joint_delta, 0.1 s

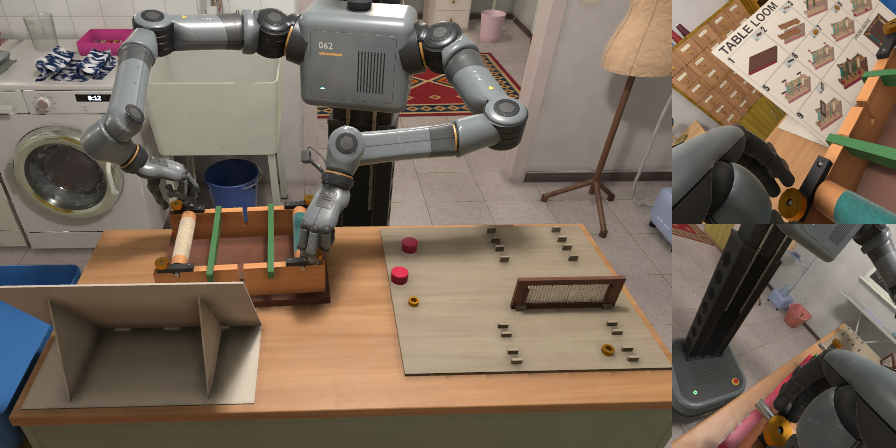R joints 71 80 -79 86 137 -88 -109, 496 -343 130, -2 4 -100, -55 84 5, 33, tips 16 22 123, 26 72 125, 6 70 124, -13 41 59. L joints 63 47 -72 110 36 -69 72, 600 18 131, 4 -1 -100, -98 19 -4, 34, tips 16 -22 123, 26 -72 125, 6 -73 125, -13 -40 66. Torso joints 705. Base. Camera 1439 228 839, -79 -16 -60, -21 98 1

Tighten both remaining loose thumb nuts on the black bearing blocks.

R511430509462427379364501t501500500i500500500m500501501r500499506 L502412507456455306705499t500500500i500500500m500500500r500500500 B500500500
